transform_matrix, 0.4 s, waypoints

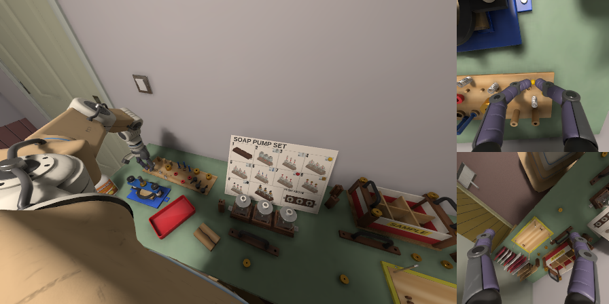R 282 -314 356, 0 0 -100, 50 87 0, 126, tips 0 -74 146, 0 74 147. L 256 707 22, 0 0 -100, -26 97 0, 6, tips 0 12 145, 0 -10 146. Base. Head 38 42. Camera 89 52 621, 59 45 -67, 61 -79 0
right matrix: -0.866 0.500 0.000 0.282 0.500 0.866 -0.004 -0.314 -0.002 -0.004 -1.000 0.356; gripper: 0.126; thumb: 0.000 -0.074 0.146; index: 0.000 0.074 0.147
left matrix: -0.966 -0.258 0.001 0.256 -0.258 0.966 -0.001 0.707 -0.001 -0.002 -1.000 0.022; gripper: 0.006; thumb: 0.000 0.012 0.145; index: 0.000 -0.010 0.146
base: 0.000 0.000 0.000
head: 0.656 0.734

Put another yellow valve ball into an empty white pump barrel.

right matrix: -0.866 0.500 0.000 0.282 0.500 0.866 -0.004 -0.314 -0.002 -0.003 -1.000 0.356
left matrix: -0.975 -0.223 0.000 0.262 -0.223 0.975 -0.004 0.679 0.000 -0.004 -1.000 0.054; gripper: 0.000; thumb: 0.000 0.009 0.145; index: 0.000 -0.008 0.145
